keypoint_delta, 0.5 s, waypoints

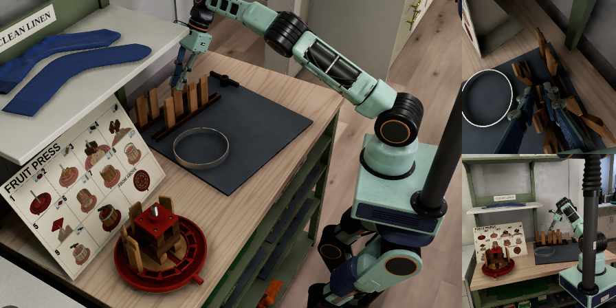R -175 953 1362, -37 87 -31, -64 0 77, 20. Base. Camera 1108, 0 68 73, 100 0 0

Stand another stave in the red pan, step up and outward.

R494512495500500502500500502 B500500500
